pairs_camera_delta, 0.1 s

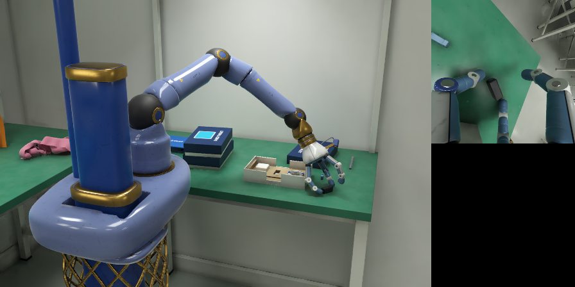R 383 137 1537, 45 89 -13, -32 2 -95, 72, tips 0 -44 146, 38 22 146, -38 22 146. Base. Camera 1463, -1 -95 -32

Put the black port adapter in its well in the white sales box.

position x=+0 y=+0 z=+0 grip=-13 thumb thumb_x=+0 thumb_y=+12 thumb_z=+0 index index_x=+0 index_y=+0 index_z=+0 middle middle_x=+9 middle_y=-5 middle_z=+1 | base forward=+0 left=+0 turn_left=+0.0
